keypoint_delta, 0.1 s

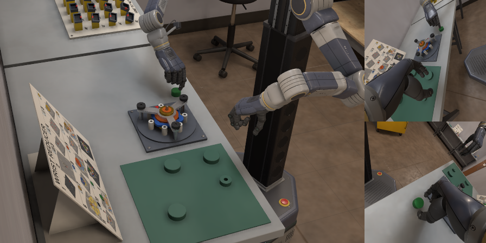R 15 1082 1564, 0 100 0, 69 0 -72, 28, tips 15 17 124, 15 76 126, 6 44 75, -10 40 66, -21 39 60. L 231 985 1205, 0 100 0, 86 0 -51, 40, tips 15 -19 125, 24 -75 126, 6 -74 125, -10 -40 66, -21 -39 60. Base. Camera 1125, 2 63 78, 100 -4 0

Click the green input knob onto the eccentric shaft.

R500500500504500497497500503t500500500i500500500m499500500r500501500l500500499 L543498475503500496499500506t500500500i500500500m500500500r500500499l500500500
